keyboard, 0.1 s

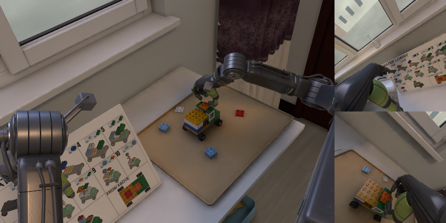R 71 718 815, 0 100 0, -69 0 72, 16, tips 17 25 107, 17 69 108, 6 44 72, -10 41 61, -22 39 56. L -278 469 339, 0 100 0, 84 0 -54, 96, tips 15 12 123, 21 -106 124, 4 -106 125, -13 -107 122, -28 -104 102. Base. Camera 835, -6 67 74, 100 9 0

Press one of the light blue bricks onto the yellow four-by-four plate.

-
